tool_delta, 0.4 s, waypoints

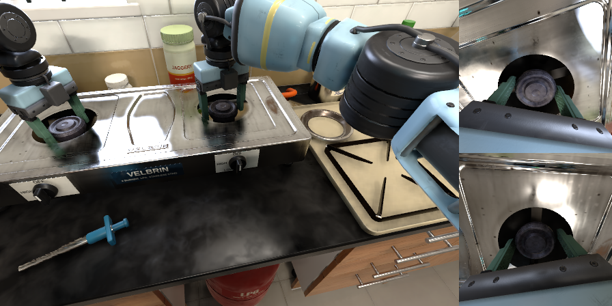R -16 310 461, 1 100 0, 89 -1 46, 84. L -365 313 390, 1 100 1, 31 -1 95, 78. Base. Head -12 45. Camera 1233, 0 71 71, 100 0 0

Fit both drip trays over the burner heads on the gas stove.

R500499492500500500504 L500501493501500499510 B500500500 E501500
